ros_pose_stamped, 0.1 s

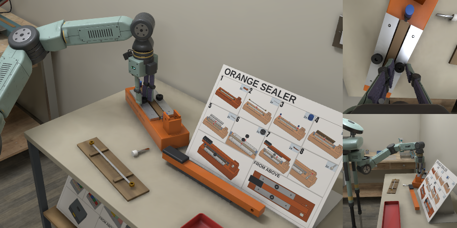R 755 -95 930, 0 0 -100, -100 0 0, 28. Base. Camera -86 -970 1630, 63 56 -53, 68 -73 3
pose: {position: {x: 0.7550, y: -0.0953, z: 0.9305}, orientation: {x: 0.706, y: -0.709, z: 0.002, w: 0.000}}
gripper: {position: 0.0283}
base: {forward: 0.0000, left: 0.0000, turn_left: 0.000}

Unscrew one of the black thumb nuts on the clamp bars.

pose: {position: {x: 0.7550, y: -0.0954, z: 0.9304}, orientation: {x: 0.524, y: -0.852, z: 0.002, w: 0.001}}
base: {forward: -0.0002, left: 0.0000, turn_left: 0.000}
